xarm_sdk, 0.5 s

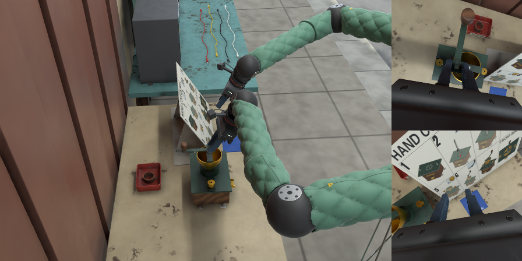R 790 -416 259, 48 -12 -87, -24 -97 0, 36. L 811 -137 268, 50 7 -86, 13 -99 0, 22. Camera 748 927 1220, 8 -77 -64, -100 -9 -3
right.set_servo_cartesian([789.6, -415.8, 259.3, 180.0, -29.6, -14.0])
right.set_gripper_position(281)
left.set_servo_cartesian([810.6, -137.0, 267.6, -179.8, -30.6, 7.3])
left.set_gripper_position(167)

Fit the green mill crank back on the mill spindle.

right.set_servo_cartesian([789.8, -416.0, 259.1, 180.0, -29.6, -13.9])
left.set_servo_cartesian([821.1, -172.4, 251.8, -180.0, -30.9, 7.4])
left.set_gripper_position(95)
